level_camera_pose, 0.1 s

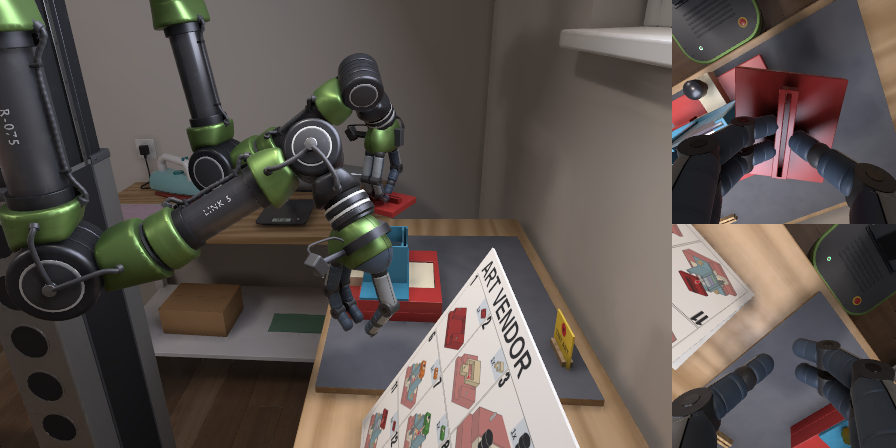R 17 380 561, -1 100 1, -74 -1 67, 16, tips 0 -17 145, 12 15 147, -12 16 147. L 82 326 927, 0 100 1, 64 0 77, 8, tips 0 12 143, 12 -12 146, -12 -13 146. Base. Camera 506, -2 39 92, 100 5 0
R504595390499600501426499567016t500500500i500500500m500500500 L520581482500600501564500577008t500500500i500500500m500500500 B500500500

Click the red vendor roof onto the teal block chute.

L519578467500600500591500541000t500475486i500522490m500522490
